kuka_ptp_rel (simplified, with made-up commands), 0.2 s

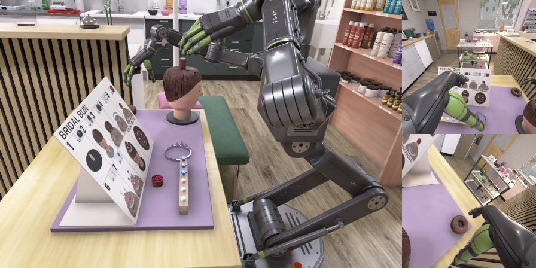R joints 89 50 -67 80 85 -74 4, 594 -268 903, -1 3 -100, 90 44 0, 96, tips 15 -12 123, 24 105 124, 6 106 125, -10 40 66, -21 39 60. L joints 120 52 -52 123 92 -103 106, 358 148 1139, 30 -52 -80, -92 -37 -10, 96, tips 15 12 123, 21 -106 124, 4 -106 125, -13 -107 122, -28 -104 102. Torso joints 231. Base. Camera 415 928 1285, -7 -88 -47, -100 6 3

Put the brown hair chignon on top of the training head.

R: PTP_REL {A1 -3.24, A2 -4.56, A3 -0.54, A4 -6.99, A5 -0.73, A6 3.97, A7 -6.15}
R: GRIP(95.6)
